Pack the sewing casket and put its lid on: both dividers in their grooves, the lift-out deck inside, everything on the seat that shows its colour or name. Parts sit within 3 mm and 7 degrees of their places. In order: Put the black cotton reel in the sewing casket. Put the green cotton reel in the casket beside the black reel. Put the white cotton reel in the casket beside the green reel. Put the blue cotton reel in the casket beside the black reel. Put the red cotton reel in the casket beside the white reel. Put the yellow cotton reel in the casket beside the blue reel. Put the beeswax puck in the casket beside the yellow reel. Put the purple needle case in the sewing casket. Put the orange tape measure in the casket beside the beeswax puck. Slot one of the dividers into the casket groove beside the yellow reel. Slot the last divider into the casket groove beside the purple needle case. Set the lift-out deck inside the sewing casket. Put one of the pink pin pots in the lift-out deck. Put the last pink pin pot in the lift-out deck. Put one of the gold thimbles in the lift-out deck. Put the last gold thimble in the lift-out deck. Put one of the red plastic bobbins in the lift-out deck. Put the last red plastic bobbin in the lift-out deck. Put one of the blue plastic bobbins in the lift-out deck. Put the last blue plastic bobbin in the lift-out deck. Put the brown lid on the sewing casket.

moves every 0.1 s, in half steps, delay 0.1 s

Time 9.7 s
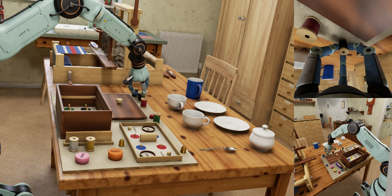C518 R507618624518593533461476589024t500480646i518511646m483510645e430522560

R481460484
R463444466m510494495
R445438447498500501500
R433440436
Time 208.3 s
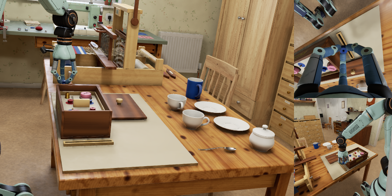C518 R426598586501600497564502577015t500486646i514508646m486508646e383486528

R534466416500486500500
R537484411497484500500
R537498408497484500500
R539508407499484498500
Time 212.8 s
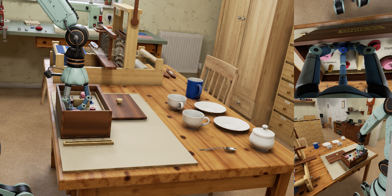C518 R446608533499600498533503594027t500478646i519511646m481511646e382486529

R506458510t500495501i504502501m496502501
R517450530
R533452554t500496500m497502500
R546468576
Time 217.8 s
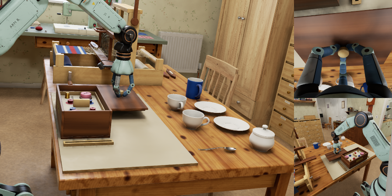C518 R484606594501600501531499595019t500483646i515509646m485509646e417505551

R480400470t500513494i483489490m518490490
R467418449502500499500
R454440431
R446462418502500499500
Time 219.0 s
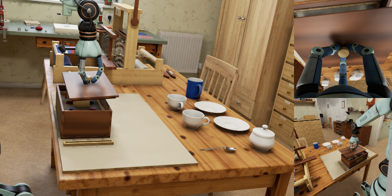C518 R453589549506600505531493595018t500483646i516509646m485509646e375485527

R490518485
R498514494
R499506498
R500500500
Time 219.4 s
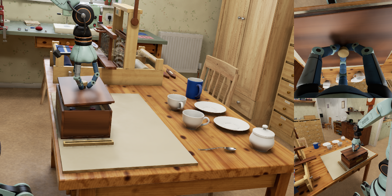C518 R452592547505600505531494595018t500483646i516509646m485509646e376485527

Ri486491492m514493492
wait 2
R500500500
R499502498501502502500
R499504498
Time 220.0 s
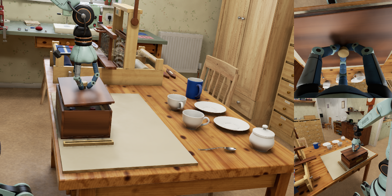C518 R452592547505600505531494595018t500483646i516509646m485509646e376485527

R499506498
R500508500
R500508500
R500506497
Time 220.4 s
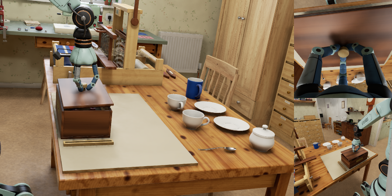C518 R452594547504600505532494595018t500483646i516509646m485509646e377485528

R500502494
R500500494498500501500
R500500497497500500500
R501502502496500498500
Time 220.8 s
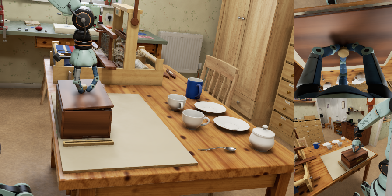C518 R452595546504600505532494595018t500483646i516509646m485509646e378485528

R500504503496500498500
R496504501497500500500
R492500499
R490498498
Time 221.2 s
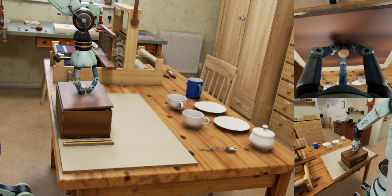C518 R451596546505600502532497595018t500483646i516509646m485509646e378485528

R496500498498500504500
R502504499498500507500
R503506500496500508500
R503504500498500507500
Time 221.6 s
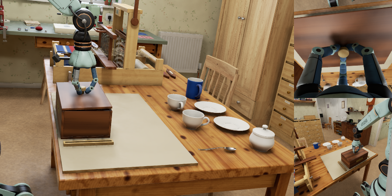C518 R451597546502600501532499595019t500483646i515509646m485509646e380486528

R501502502
R501500502
hold
hold
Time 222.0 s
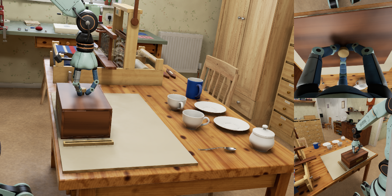C518 R451598546499600500532500595019t500483646i516509646m485509646e382486529

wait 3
R500500500
hold
Ri486490492m515491492
hold
R500502500t500510495i487491493m513492493
Rt500505498i494496497m506496497
Rt500499500i501500500m499500500
Rt500497500i502501500m498501500
Rt500495500i504502500m496502500
Rt500492500i506504500m493504500
Rt500491501i507505501m492505501
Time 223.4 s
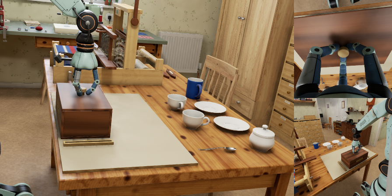C518 R451598546499600500532500595027t500479646i519511646m482511645e382486529

Rt500492501i507504501m492504501
Rt500494501i506503501m494504501
R500500500i504502501m496502501
Rt500502499i496498499m503498499
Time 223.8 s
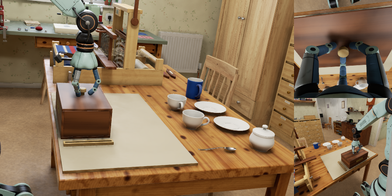C518 R451598546499600500532500595041t500471646i525514646m475515646e382486529

R500498500t500511497i487492495m513493496
Rt500519493i477487489m522487490
R500496500t500519492i477487487m523486487
Rt500493503i507504503m493504503
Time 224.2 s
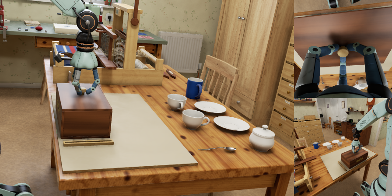C518 R451597546499600500532500595022t500481644i516509644m483509644e382486529

Rt500491504i509506504m492505504
Rt500490504i509506504m491506504
R500500500t500495501i505504501m495504501
R500498500t500487499i511506499m489507499
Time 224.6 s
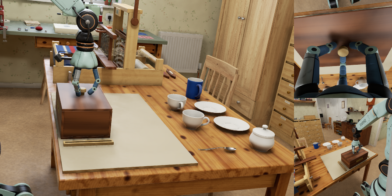C518 R451597546499600500532500595042t500471648i525515648m475515648e381486529

R500492500t500487499i511506499m488507499
R500482500
R500472500i505503500
R500456500
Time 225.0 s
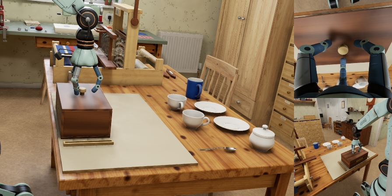C518 R451593546499600500532500595066t500458647i535520647m464521647e379485528

R503442500
R507430502
R511422504499500498500
R515428505
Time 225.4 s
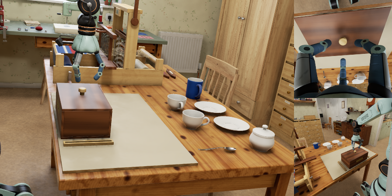C518 R453579546500600500532500595068t500458647i536521647m463522647e374485527

R517442504
R514460504
R510474502
R507486502
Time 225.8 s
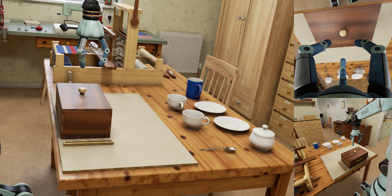C518 R455569547500600500532500595068t500458647i536521647m463522647e374485527

R504494502
hold
R500500500
hold
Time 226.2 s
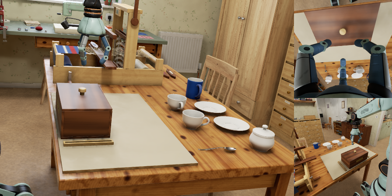C518 R456568547500600500532500595068t500458647i536521647m463522647e374485527

hold
hold
hold
hold
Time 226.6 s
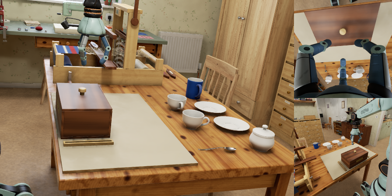C518 R456568547500600500532500595068t500458647i536521647m463522647e374485527

hold
hold
hold
hold
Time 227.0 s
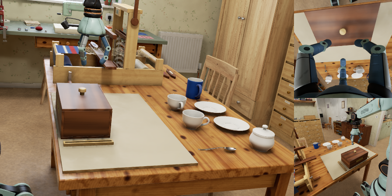C518 R456568547500600500532500595068t500458647i536521647m463522647e374485527

done
